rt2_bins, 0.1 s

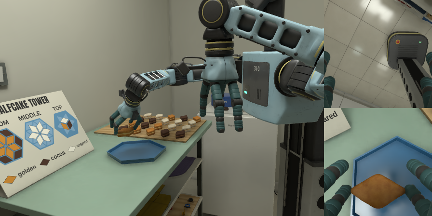R 590 -160 127, 29 -51 -81, -86 -51 1, 69, tips 19 -43 131, 19 43 131, -19 43 131, -19 -44 131. L 360 338 270, 0 0 -100, 0 -100 0, 112, tips 19 66 131, 19 -66 131, -19 -66 131, -19 66 131. Base. Camera 545 885 419, -11 -97 -21, -99 12 -4

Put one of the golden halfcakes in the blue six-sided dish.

0 128 127 118 128 128 128 96 128 128 128 128 128 128 128 128 128 128 128 128 128 128 128 128 128 128 0 128 128 128 128 128 128 128 128 128 128 128 128 128 128 128
